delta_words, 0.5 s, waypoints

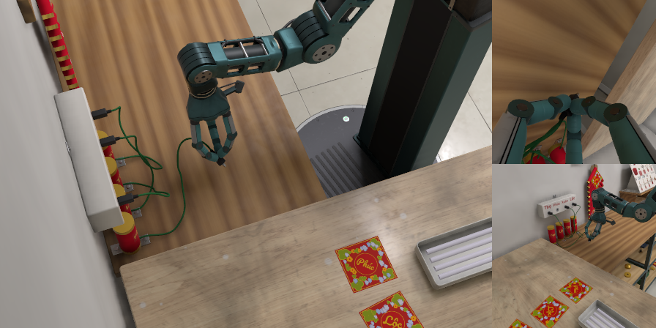R -53 1398 778, 21 80 -56, 16 -60 -79, 4, tips 0 -13 151, 3 2 149, -13 7 151. Base. Camera 1479, 0 88 47, 100 0 0

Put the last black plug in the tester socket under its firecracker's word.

R left 14 up 41 near 30 tipnear 14 cw 32 open 6t499524484i487493491m527478476 B500500500
